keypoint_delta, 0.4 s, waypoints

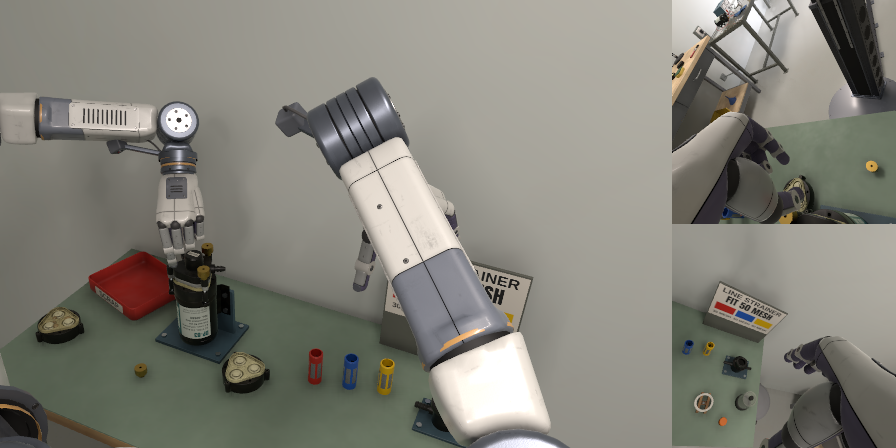R 91 402 592, 0 100 0, 67 0 74, 96, tips 15 -12 123, 21 106 124, 4 106 125, -13 107 122, -28 104 102. L -247 619 899, 1 100 0, -17 0 99, 16, tips 15 -25 124, 15 -69 126, 6 -43 74, -10 -40 66, -21 -39 59. Camera 875, 3 52 86, 100 -6 0

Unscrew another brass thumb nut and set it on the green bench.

R500500500500500499500500499 L543518527514500496483500507t500500500i500500500m500500500r500500499l500500500
